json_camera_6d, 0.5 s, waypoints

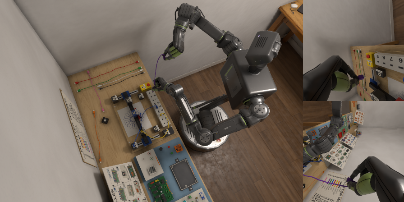R 72 -222 1039, -72 53 45, 41 85 -34, 1, tips 16 36 125, 16 58 126, 7 45 65, -10 42 58, -21 41 53. L 15 -81 1358, -76 27 59, -14 82 -56, 0, tips 15 -41 125, 17 -52 126, 7 -43 70, -10 -40 62, -21 -40 56. Base. Camera 1424, 3 -38 -92
{"right": {"position": [0.072, -0.222, 1.039], "rotation": [0.561, 0.063, 0.825, 0.410, 0.845, -0.343], "gripper": 0.001, "thumb": [0.016, 0.036, 0.125], "index": [0.016, 0.058, 0.126], "middle": [0.007, 0.045, 0.065], "ring": [-0.010, 0.042, 0.058], "little": [-0.021, 0.041, 0.053]}, "left": {"position": [0.015, -0.081, 1.358], "rotation": [0.632, 0.505, 0.587, -0.136, 0.819, -0.558], "gripper": 0.000, "thumb": [0.015, -0.041, 0.125], "index": [0.017, -0.052, 0.126], "middle": [0.007, -0.043, 0.070], "ring": [-0.010, -0.040, 0.062], "little": [-0.021, -0.040, 0.056]}, "base": [0.000, 0.000, 0.000]}

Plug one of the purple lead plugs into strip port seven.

{"right": {"position": [0.072, -0.220, 1.042], "rotation": [0.562, 0.061, 0.825, 0.409, 0.846, -0.342], "gripper": 0.000, "thumb": [0.016, 0.044, 0.123], "index": [0.017, 0.051, 0.124], "middle": [0.007, 0.045, 0.065], "ring": [-0.010, 0.042, 0.058], "little": [-0.022, 0.041, 0.052]}, "left": {"position": [0.016, -0.079, 1.359], "rotation": [0.639, 0.478, 0.603, -0.102, 0.829, -0.549], "gripper": 0.000, "thumb": [0.016, -0.046, 0.123], "index": [0.018, -0.046, 0.124], "middle": [0.007, -0.043, 0.068], "ring": [-0.010, -0.041, 0.060], "little": [-0.021, -0.041, 0.054]}, "base": [0.000, 0.000, 0.000]}
